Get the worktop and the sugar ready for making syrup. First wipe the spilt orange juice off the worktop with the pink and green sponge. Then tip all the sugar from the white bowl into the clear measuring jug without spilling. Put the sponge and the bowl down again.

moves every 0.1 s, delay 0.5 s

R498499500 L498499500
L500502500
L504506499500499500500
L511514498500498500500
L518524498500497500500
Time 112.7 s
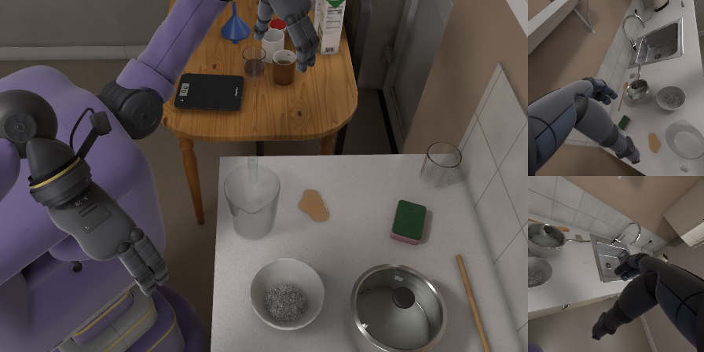C552 R459637322499600500572501431082t517489604i526592607m507592607e390623291 L507624410500600501427499569082t517511604i526408607m507408607e476633476

L524533498500496500500
L528538497500495499500
L530540496500495499500
L530540496500495500500
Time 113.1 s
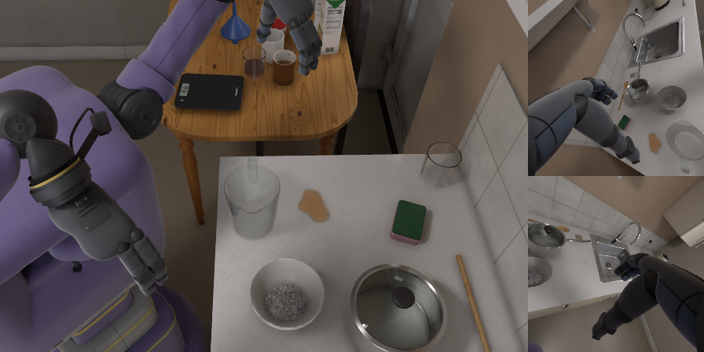C552 R459637322499600500572501431082t517489604i526592607m507592607e390623291 L509626409500600501427499568082t517511604i526408607m507408607e477634476

L530541496500495500500
L530541497500495500500
L530541497500495500500
L530541497500495499500
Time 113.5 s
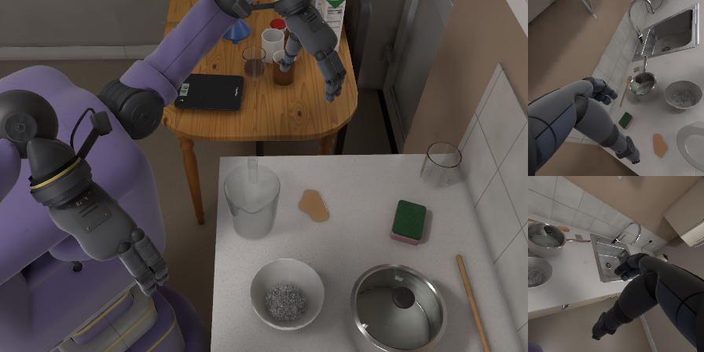C552 R459637322499600500572501431082t517489604i526592607m507592607e390623291 L521641408500600501423500563082t517511604i526408607m507408607e482643478

L530540497500494499500
L530540497500494500500
L530540497500495500500
L530540496500495499500
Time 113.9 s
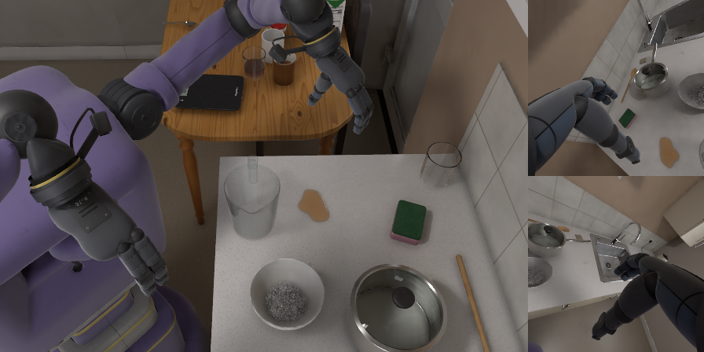C552 R459637322499600500572501431082t517489604i526592607m507592607e390623291 L534660407499600501418499558082t517511604i526408607m507408607e488654477

L530540497500495499500
L530540497500495499500
L530539497499495499500
L530539496499495499500
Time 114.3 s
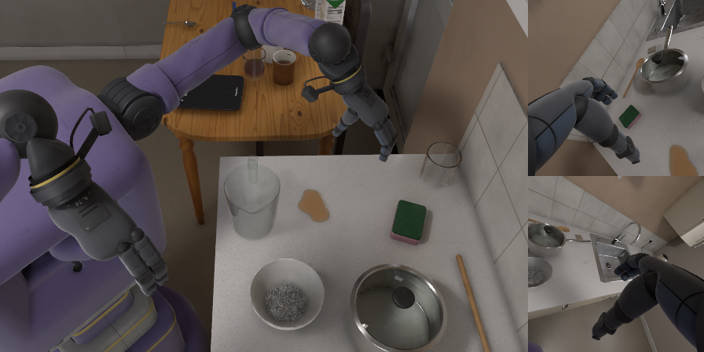C552 R459637322499600500572501431082t517489604i526592607m507592607e390623291 L548678405499600501414499551082t517511604i526408607m507408607e490661476

L530539496500495499500
L530539496500495499500
L529537496499495499500
L526533496499495499500
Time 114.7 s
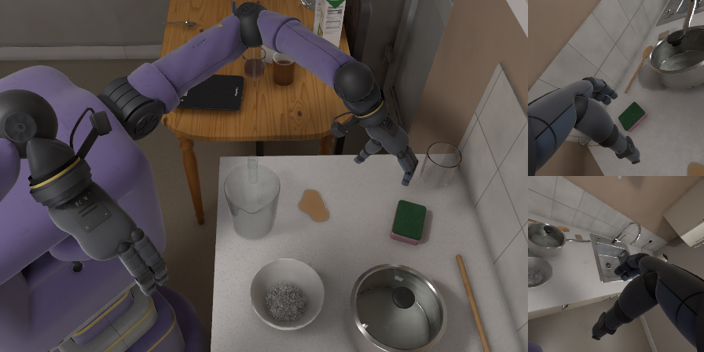C552 R459637322499600500572501431082t517489604i526592607m507592607e390623291 L562696404499600501411499545082t517511604i526408607m507408607e492657473

L520524496499496499500
L512515497
L505507498
hold
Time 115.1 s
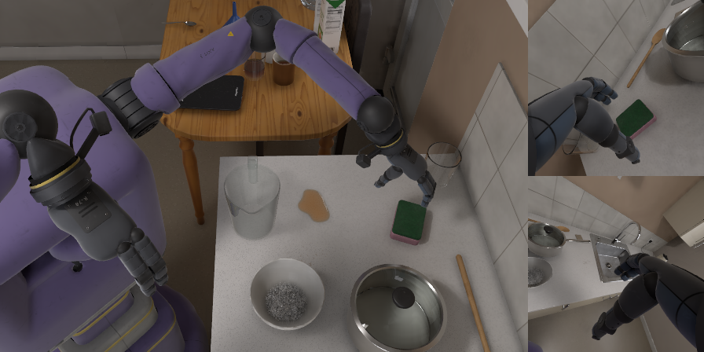C552 R459637322499600500572501431082t517489604i526592607m507592607e390623291 L575714402499600501408499538082t517511604i526408607m507408607e498652462

L499498500
hold
L498498500t500499500i500501500m500501500
L498502499t500497501i500502500
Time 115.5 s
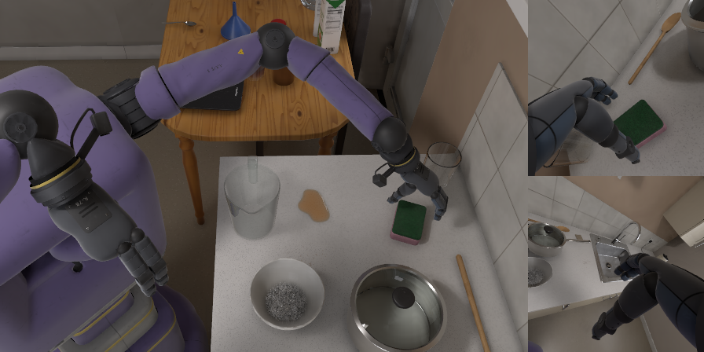C552 R459637322499600500572501431082t517489604i526592607m507592607e390623291 L583725401500600500406500534082t517511604i526408607m507408607e504654451

L497508499t500488503i500509502m500505501
L497516499t500493502i500503501m500502501
L496523499t500488502i500507501m500503500
L497523499t500499500i500500499m500499499
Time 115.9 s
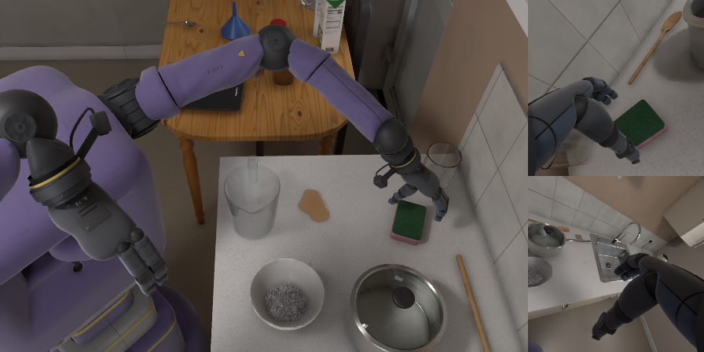C552 R459637322499600500572501431082t517489604i526592607m507592607e390623291 L584725401500600500406500534082t517511604i526408607m507408607e505654450

L497518499t500495501i500505500m500501500
L498510499t500509498i500499499m500499499
L498504500t500509498
Lt500509497
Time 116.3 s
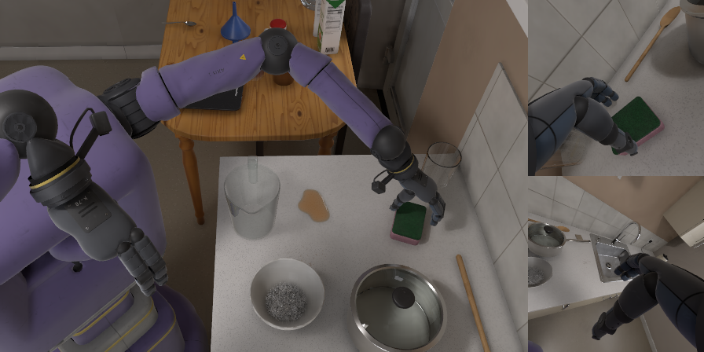C552 R459637322499600500572501431082t517489604i526592607m507592607e390623291 L583731401500600500406500534074t517503607i526412608m507412608e505656449

hold
hold
Lt500499501
Lt500497501
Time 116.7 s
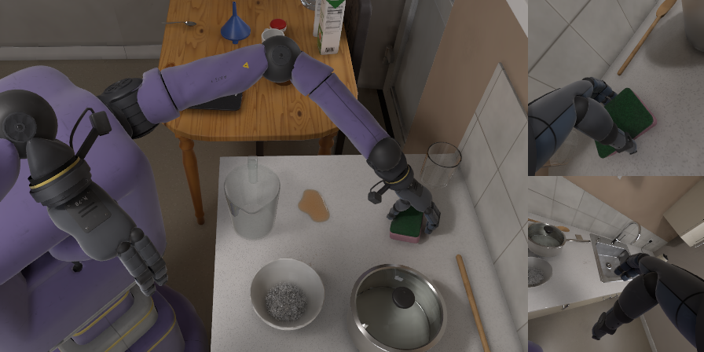C552 R459637322499600500572501431082t517489604i526592607m507592607e390623291 L583738400500600500406500534074t517504606i526414607m507414607e507658446

hold
hold
Lt500499501
hold
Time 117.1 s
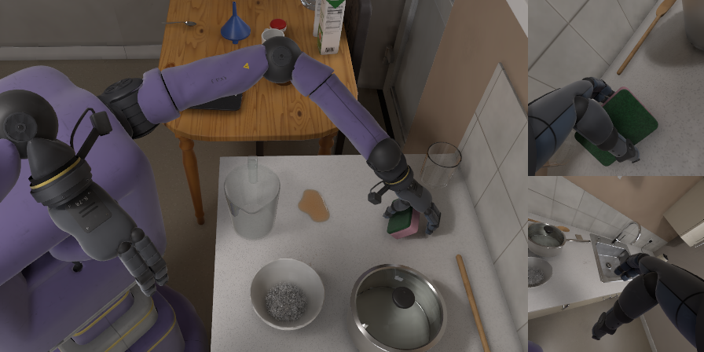C552 R459637322499600500572501431082t517489604i526592607m507592607e390623291 L583738400500600500406500534082t517510604i526413606m507413606e507659446

hold
hold
L503493499500498500500
L508489497500496500500
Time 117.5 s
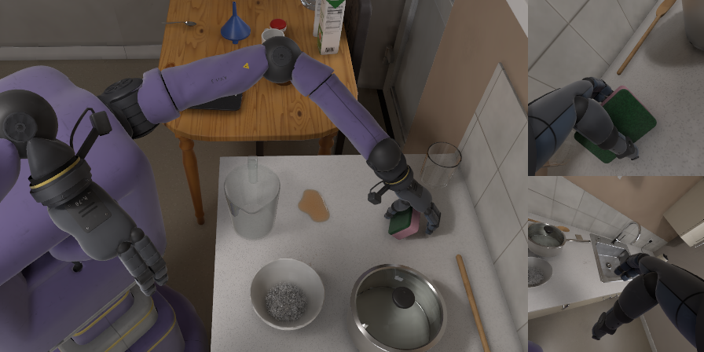C552 R459637322499600500572501431082t517489604i526592607m507592607e390623291 L583738400500600500406500534079t517508605i526413606m507413606e507659446

L510490495500496499500
L510493496501497499500
L506496498
hold
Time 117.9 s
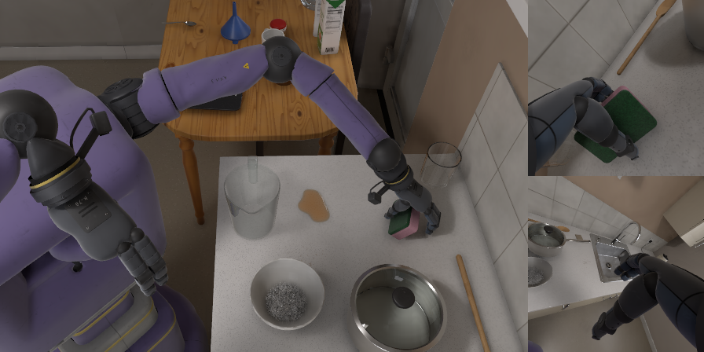C552 R459637322499600500572501431082t517489604i526592607m507592607e390623291 L583738400500600500406500534079t517507605i526413606m507413606e507659446

hold
hold
hold
hold
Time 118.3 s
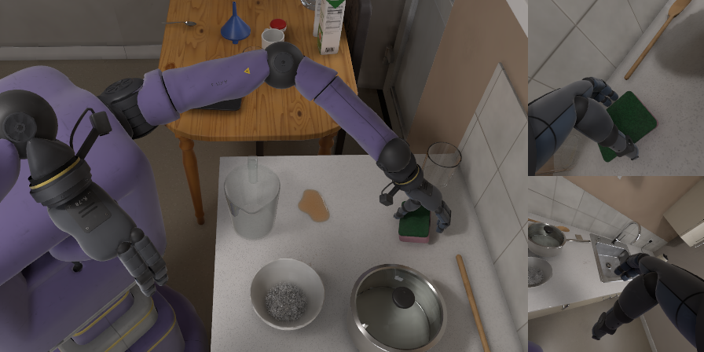C552 R459637322499600500572501431082t517489604i526592607m507592607e390623291 L588735399500600500404500529079t516507605i526413606m507413606e508659442

L497497500
L496496500
hold
hold
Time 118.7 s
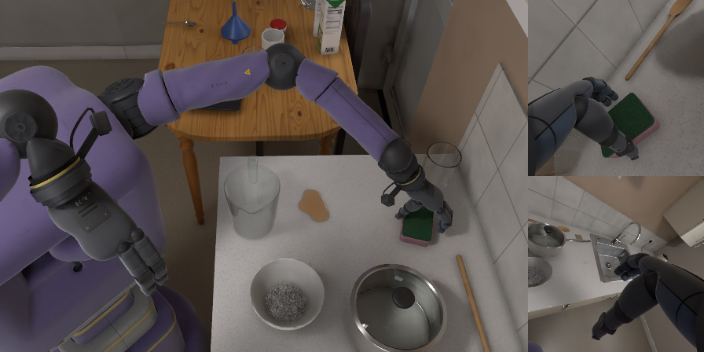C552 R459637322499600500572501431082t517489604i526592607m507592607e390623291 L589735399500600500404500529079t517507605i526413606m507413606e508659441

hold
L495500501499499500500
L492502503
L493504503500499500500
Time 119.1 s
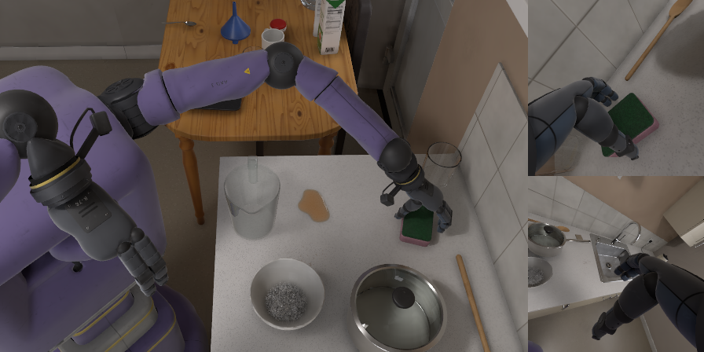C552 R459637322499600500572501431082t517489604i526592607m507592607e390623291 L588735399500600500404500529079t517507605i526413606m507413606e508659442

L496506501
L498504500
hold
hold
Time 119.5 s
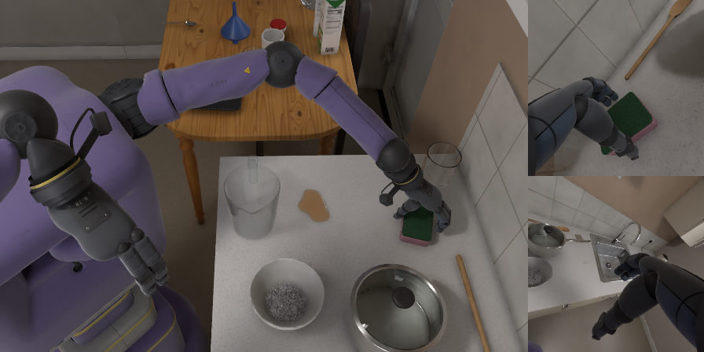C552 R459637322499600500572501431082t517489604i526592607m507592607e390623291 L587735399500600500404500528079t517507605i526413606m507413606e508658442

hold
Lt500488500i500512500m500512500
hold
Lt500489500i500512500m500512500
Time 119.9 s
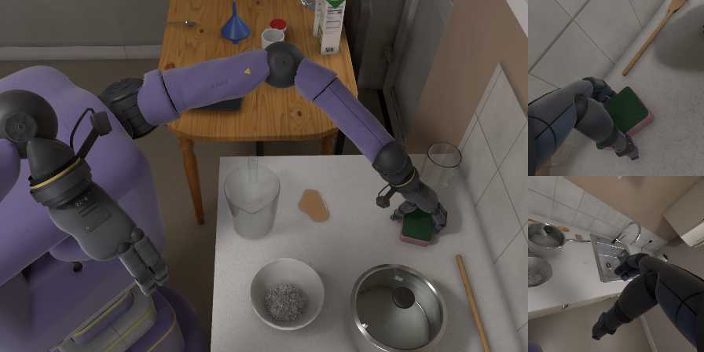C552 R459637322499600500572501431082t517489604i526592607m507592607e390623291 L586738400500600500404500527079t517507605i526413606m507413606e508659442

Li500505500m500505500
Lt500494500i500505500m500505500
Li500505500m500505500
hold
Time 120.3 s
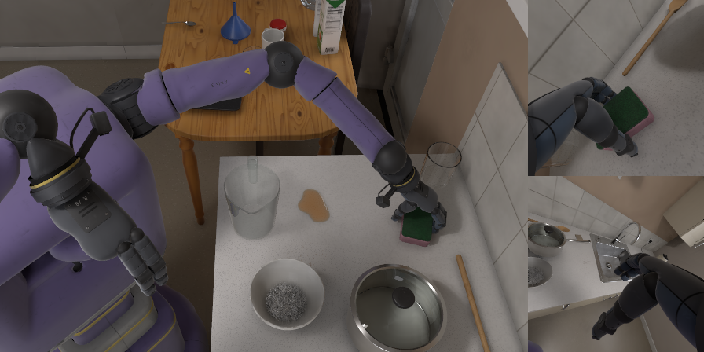C552 R459637322499600500572501431082t517489604i526592607m507592607e390623291 L586738400500600500404500527067t517501606i526419607m507419607e508659442

Li500503500m500501500
Lt501485500i500509499m500505500
Lt501475498i500516497m500508499
Lt502473496i500518496m500510498
